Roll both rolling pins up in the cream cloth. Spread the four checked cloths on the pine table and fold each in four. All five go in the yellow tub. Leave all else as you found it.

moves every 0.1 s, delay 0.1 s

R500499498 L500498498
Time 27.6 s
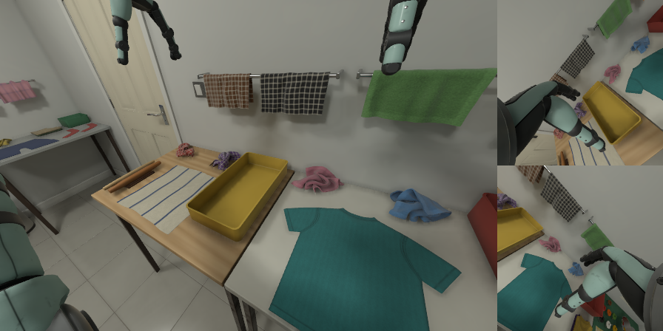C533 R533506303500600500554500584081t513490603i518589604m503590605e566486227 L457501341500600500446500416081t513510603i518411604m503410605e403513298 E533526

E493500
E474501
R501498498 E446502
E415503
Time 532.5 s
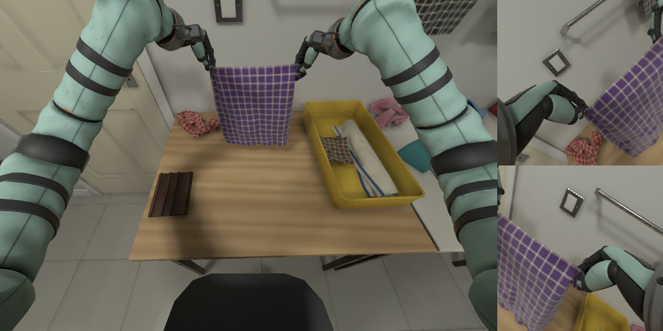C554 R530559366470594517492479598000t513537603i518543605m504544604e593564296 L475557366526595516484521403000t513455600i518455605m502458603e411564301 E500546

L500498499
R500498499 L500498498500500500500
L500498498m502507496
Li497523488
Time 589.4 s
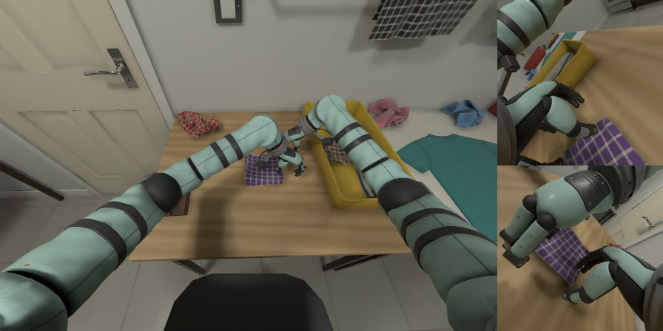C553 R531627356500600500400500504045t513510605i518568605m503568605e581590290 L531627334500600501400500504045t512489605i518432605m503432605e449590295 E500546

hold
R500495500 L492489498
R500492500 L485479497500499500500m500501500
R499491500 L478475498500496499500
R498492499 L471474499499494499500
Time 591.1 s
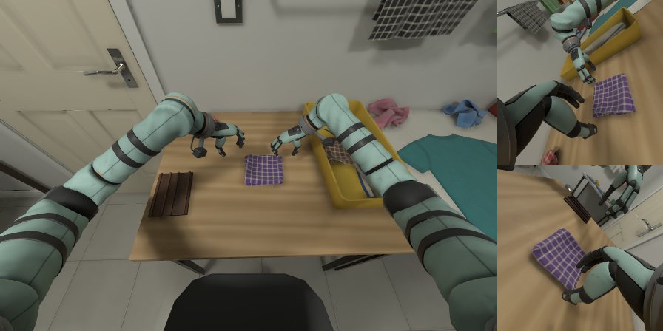C553 R531624352500600500400500504047t513510605i518569605m503569605e584590289 L484604342509599506420510442044t512489605i518432605m503432605e405589287 E500546

R498500489 L467495514502485499500e487502490
R497500489 L468496515502485499500
R498500490 L474497513501487499500
R499499493 L482498509501491500500
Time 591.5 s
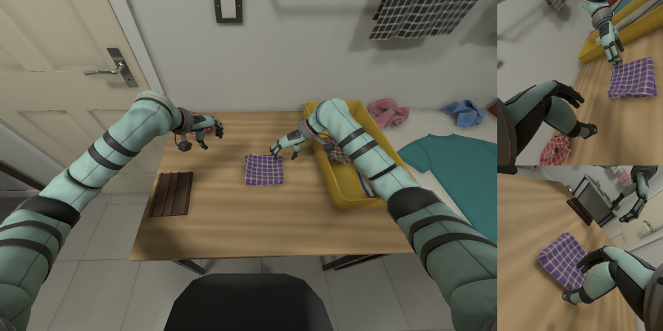C553 R529624348500600500400500504047t513510605i518569605m503569605e586592286 L469602349509599510436513424044t512489605i518432605m503432605e398589283 E500546

R500499496 L491499504
hold
hold
R500498499
hold
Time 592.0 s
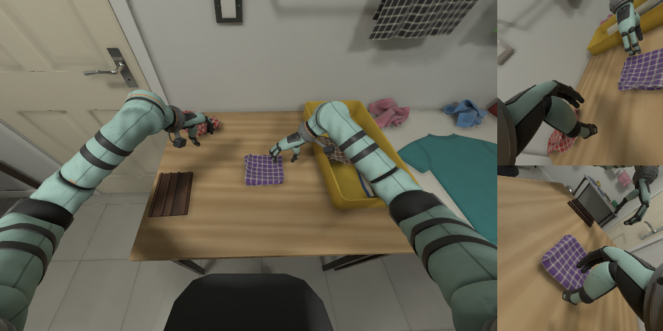C553 R529624346500600500400500504047t513510605i518569605m503569605e587593285 L464603352508599511442514419044t512489605i518432605m503432605e396588282 E500546

L500498499
L501498499
hold
L501498499
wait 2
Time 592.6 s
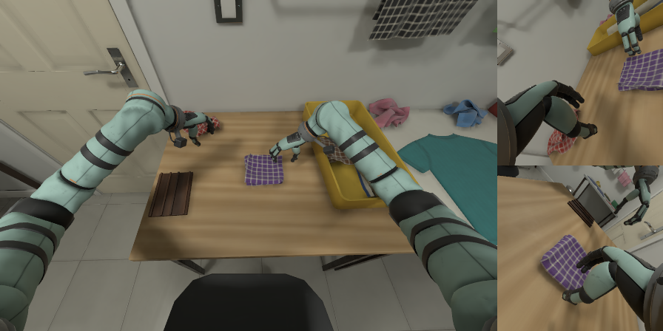C553 R529624346500600500400500504047t513510605i518569605m503569605e587593285 L464602352508599511442514419044t512489605i518432605m503432605e396588282 E500546

R498501498
R495504498
R494507498
R493510497
R494511497
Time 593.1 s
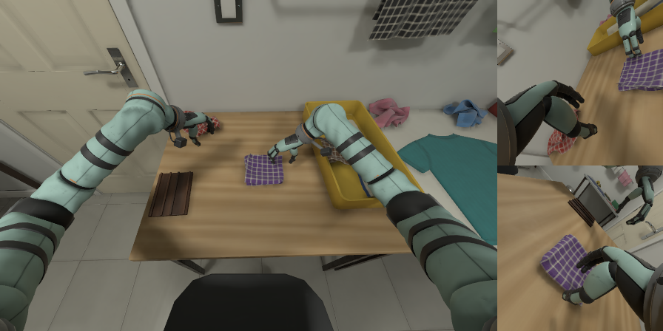C553 R527627346500600500400500504047t513510605i518569605m503569605e586594285 L464602352508599511442514420044t512489605i518432605m503432605e396588282 E500546

R496511498
R498512498
R498512498501500501500
R499509498
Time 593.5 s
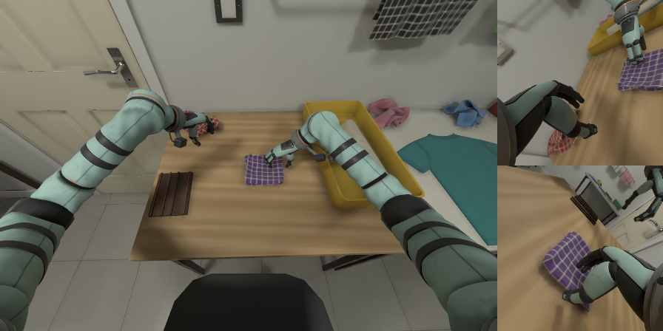C553 R525632345500600500400500504047t513510605i518569605m503569605e584597284 L464602352508599511442514420044t512489605i518432605m503432605e396588282 E500546

R500506499500500501500
hold
R500500499
Rm500501500
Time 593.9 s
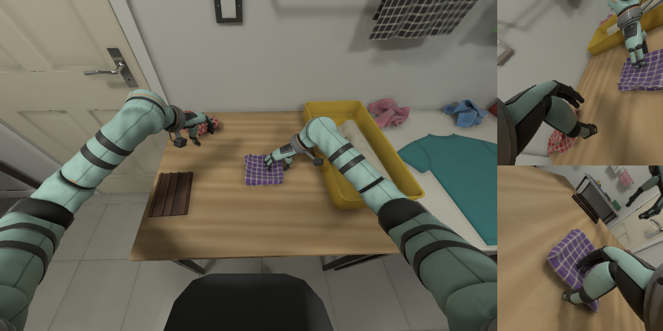C553 R525636345499600500400499504047t513510605i518569605m503569605e583599283 L464602352508599511442514420044t512489605i518432605m503432605e396588282 E500546

R500499499
Ri500501500
hold
Rt500501500i500500501
R500500499t500505500i500497500m500499500
Rt500502500i500498500m500498500
Rt500504499i500497499m500499500
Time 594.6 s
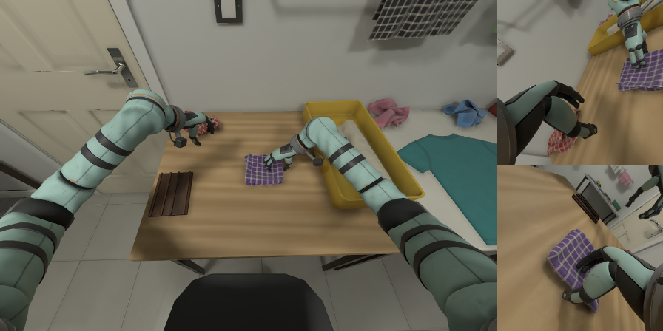C553 R525636345498600500400498504044t513512605i518568605m503569605e583599283 L464602352508599511442514420044t512489605i518432605m503432605e396588282 E500546

Rt501512498i500491499m500496500
R501499499t500502500i500499500m500499500
Rt500507500i500495500m500497500
R501500499t500511498i500492499m500494499
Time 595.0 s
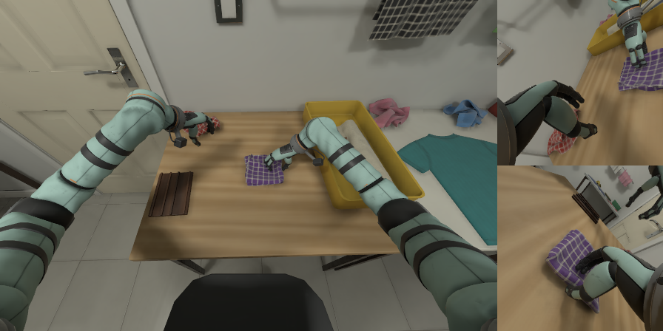C553 R525636345498600500400498504035t513518604i518564605m503566605e583599283 L464602352508599511442514420044t512489605i518432605m503432605e396588282 E500546

Rt500511498
Rt500506499m500495500
Rt500501500i500498500
Rt500497501i500500501
Rt500495501i500502501m500499501
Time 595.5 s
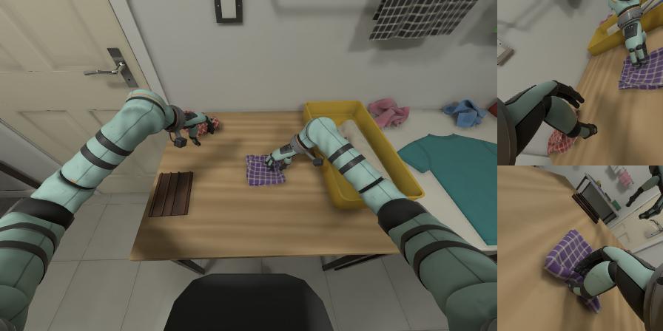C553 R525636345499600500400499504019t513527603i518557604m503560604e583599283 L464602352508599511442514420044t512489605i518432605m503432605e396588282 E500546

Rt500493502i500503501
Rt500496501i500501500
Rt500501500
Rt500507499i500496500m500498500
Rt501511497i500494499m500497499
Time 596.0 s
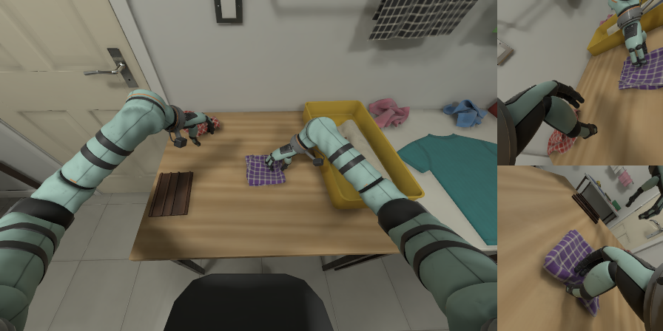C553 R525636345498600500400498504025t513521604i518558605m503560605e583599283 L464602352508599511442514420044t512489605i518432605m503432605e396588282 E500546

Rt501512497i500492499m500496499
Rt501516494i499489496m500494498
R500499499t501516494i499489496m500494498
Rt502516493i499489496m500493498
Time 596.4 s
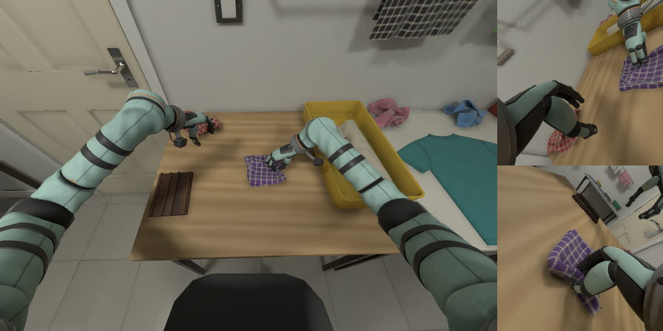C553 R525636345499600500400499504008t514533601i518551604m503556604e583599283 L464602352508599511442514420044t512489605i518432605m503432605e396588282 E500546

R500499499t502516493i500489496m500494499
Rt503517492i500487495m500495499
Rt503519490i500485494m501494499
Rt503520489
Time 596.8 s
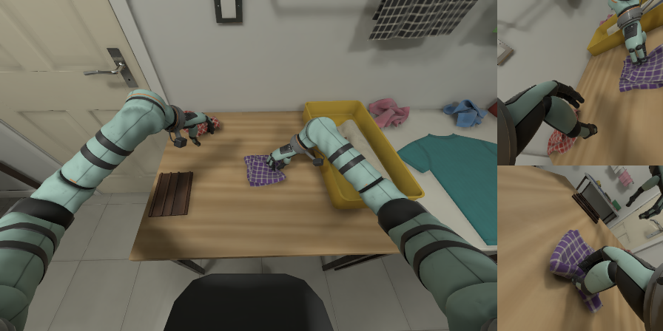C553 R525636345499600500400499504000t513537601i517549603m503551603e583599283 L464602352508599511442514420044t512489605i518432605m503432605e396588282 E500546

Rt503521489i499483493m501493498
Rt503523487i498482492m500493497
Rm500493497
Rt502524487i497481492m500492497
hold
Rt502525486
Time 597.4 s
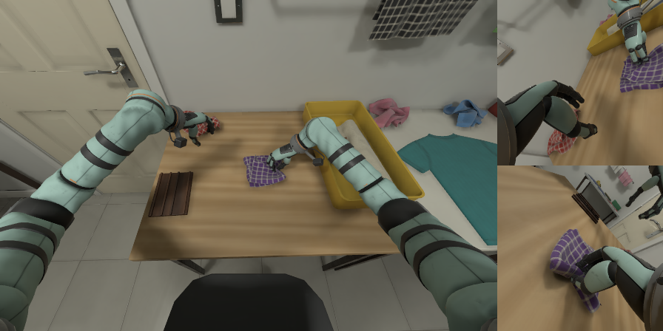C553 R525636345499600500400499504000t515536602i521548604m504550604e583599283 L464602352508599511442514420044t512489605i518432605m503432605e396588282 E500546

R501499499t502526485m500491496
Ri496481490
hold
hold
Ri498480490
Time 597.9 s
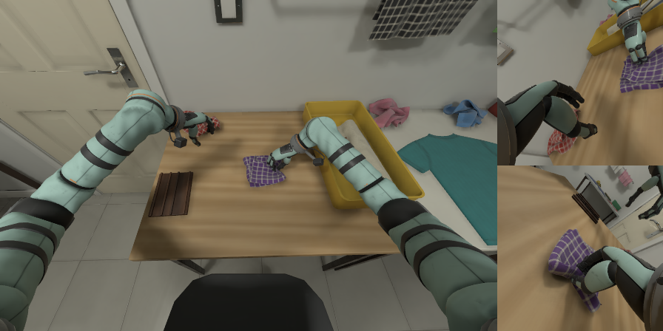C553 R525636345499600500400499504000t513537602i518548605m504549604e583598283 L464602352508599511442514420044t512489605i518432605m503432605e396588282 E500546

hold
R500499499
R500498499
hold
R500497499
R500496499
R500496499
R500494499
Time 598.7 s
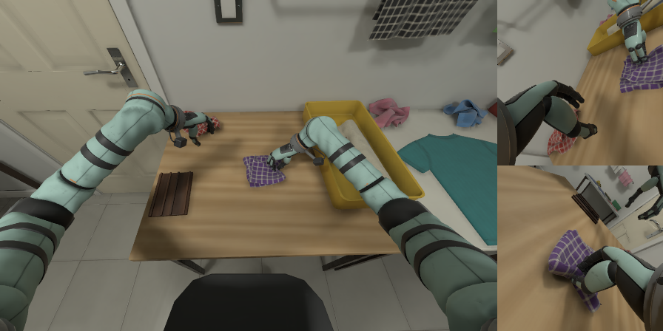C553 R525635345499600500400499504000t513537602i518548605m504549604e583598283 L464602352508599511442514420044t512489605i518432605m503432605e396588282 E500546

R500493499
R500491499
R500489499
R500487499
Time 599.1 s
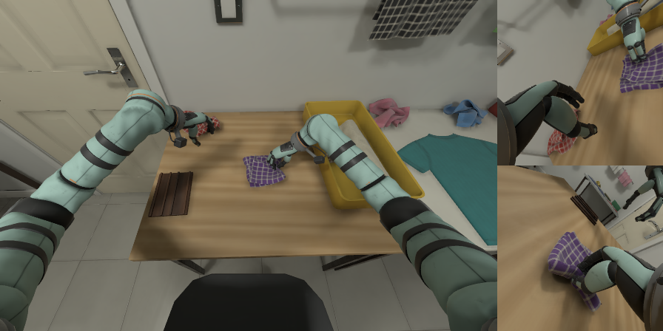C553 R525633345499600500400499504000t513537602i518548605m504549604e584597283 L464602352508599511442514420044t512489605i518432605m503432605e396588282 E500546

R500485499
R501484499
R501483499
R500486499
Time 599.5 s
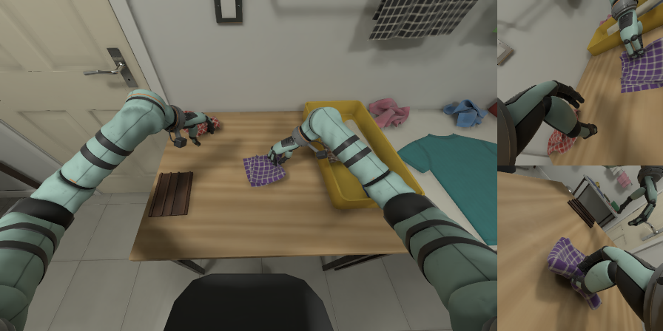C553 R525627345499600500400499504000t513537602i518548605m504549604e585595285 L464602352508599511442514420044t512489605i518432605m503432605e396588282 E500546

R500493499
R500497499
hold
hold
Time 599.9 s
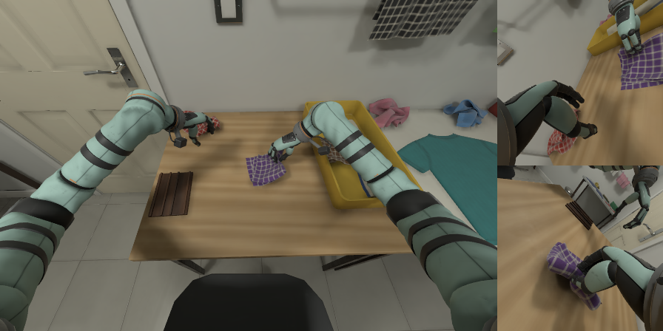C553 R525624345499600500400499504000t513537602i518548605m504549604e586593286 L464602352508599511442514420044t512489605i518432605m503432605e396588282 E500546

hold
R500491498
R500482498500500499500
R500474499
R501467499500501499500
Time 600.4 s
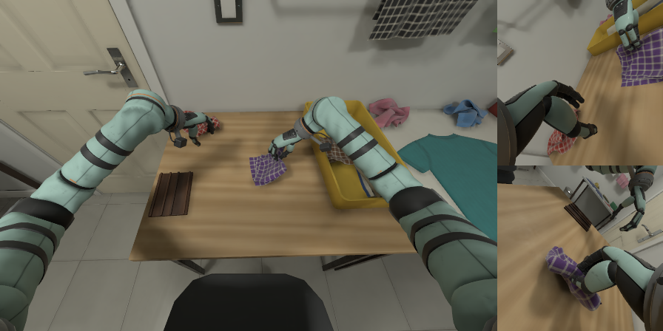C553 R525619345500600500400500504000t513537602i518548605m504549604e587591287 L464602352508599511442514420044t512489605i518432605m503432605e396588282 E500546

R502461500500505499500
R504459501500510500500
R506463501500514500500
R507468501500516500500e509488501
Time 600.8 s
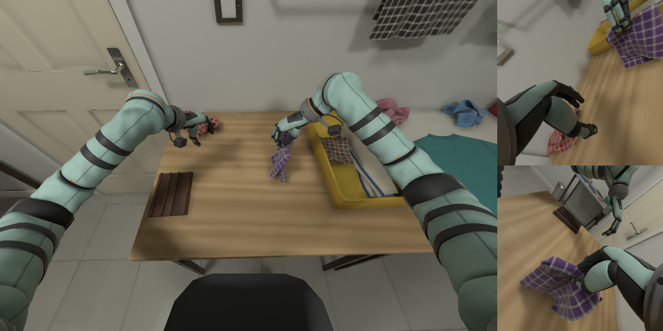C553 R526602345501600500401501515000t513537602i518548605m504549604e591583290 L464602352508599511442514420044t512489605i518432605m503432605e396588282 E500546

R509474502500516501500
R510480503500516501500
R512482503501515501500
R514484502501515501500
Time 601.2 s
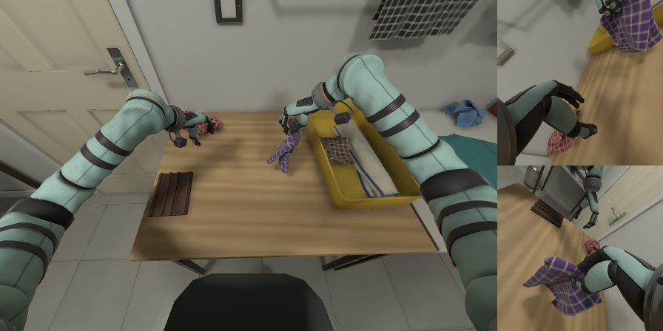C553 R530592347500600500408500539000t513537602i518548605m504549604e596578290 L464602352508599511442514420044t512489605i518432605m503432605e396588282 E500546

R515485502501515501500
R517486503501515500500
R518488503501515501500
R519489503501515501500
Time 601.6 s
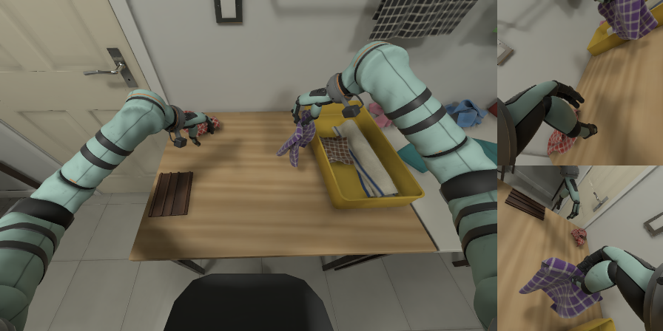C553 R537586349499600502420498560000t513537602i518548605m504549604e601574287 L464602352508599511442514420044t512489605i518432605m503432605e396588282 E500546

R520491503501515501500
R520493504501515501500
R520495504501515501500
R521497503501515501500m500490496e508501491
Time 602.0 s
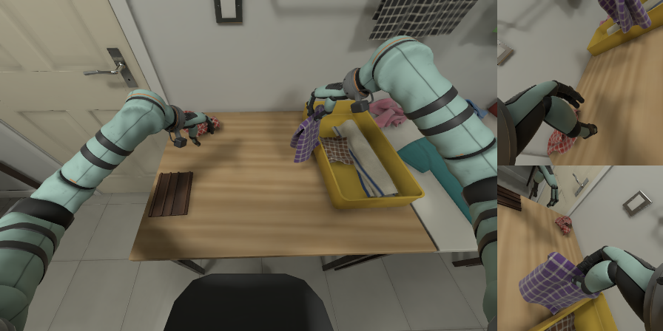C553 R546583351498600504436496577000t513537602i518548605m504550604e607571283 L464602352508599511442514420044t512489605i518432605m503432605e396588282 E500546

R523498503502515501500
R525498504503516501500
R527498505503516501500 L500499499500499500500
R529499505503516501500
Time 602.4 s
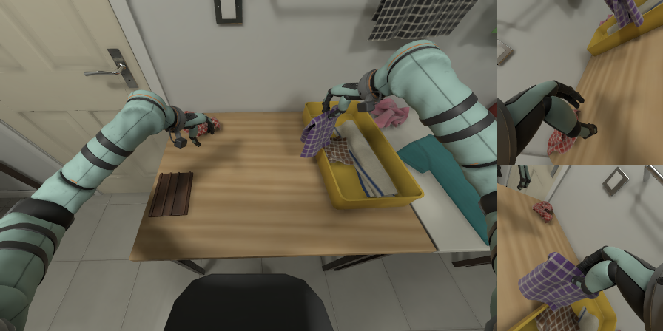C553 R557583353497600508456492590000t513537602i518548605m504550605e612571278 L464603352508599511442514419044t512489605i518432605m503432605e396588282 E500546

R529500504504515501500
R529499504504515501500
R528499504504514501500
R526501503505512501500e505507489
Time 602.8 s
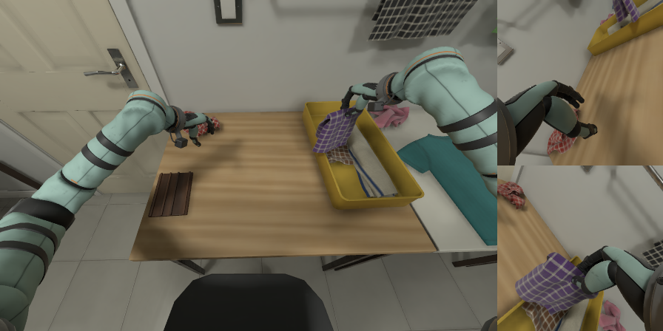C553 R570583356497599514479486597000t512537602i518548605m504550605e616571272 L464603352508599511443514419044t512489605i518432605m503432605e396588282 E500546

R524509502506511500500
R523517502506511500500
R518524500505508500500
R510528498505504500500
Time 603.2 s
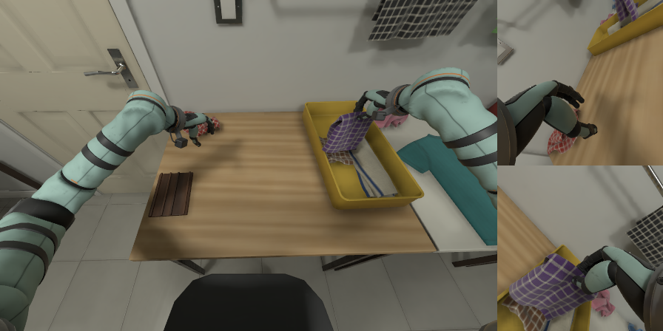C553 R581589357499598522495478597000t512537602i518548605m504550605e619575266 L464603352508599511443514419044t512489605i518432605m503432605e396588282 E500546

R505529495504502500500
R502529492503501500500
R500527488
R499525485502500499500
